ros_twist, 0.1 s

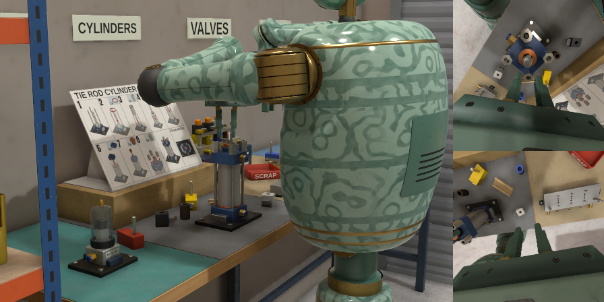R 420 -201 281, -1 0 -100, 20 -98 0, 25. L 403 1 233, 0 0 -100, 79 62 0, 25. Base. Camera -669 1210 506, 65 -73 -20, -75 -66 0

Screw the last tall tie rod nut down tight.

right_twist: {linear: {x: 0.000, y: 0.000, z: 0.000}, angular: {x: 0.00, y: 0.00, z: 0.00}}
right_gripper: {position: 0.025}
left_twist: {linear: {x: 0.001, y: 0.017, z: 0.147}, angular: {x: 0.00, y: 0.00, z: 0.04}}
left_gripper: {position: 0.025}
cmd_vel: {linear: {x: 0.000, y: 0.000}, angular: {z: 0.00}}
